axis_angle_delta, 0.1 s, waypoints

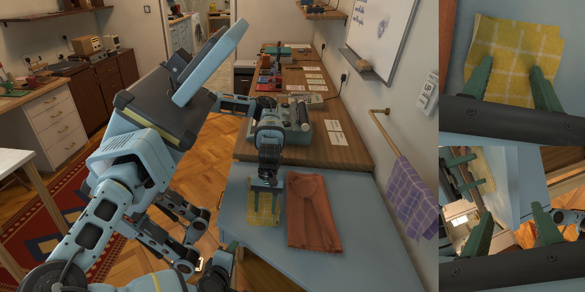R 351 -275 769, 19 88 -43, -9 -42 -90, 50. L 436 -71 756, 0 -38 -92, -100 0 0, 49. Base. Camera 424 -732 1459, -18 82 -55, 98 19 -4

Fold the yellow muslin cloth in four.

right position: 0.0 0.0 0.1; rotation: -0.69 -0.71 -0.10 0.4
left position: -1.0 -1.4 -0.1; rotation: 0.18 0.38 0.91 0.4
base: -0.1 0.0 0.0
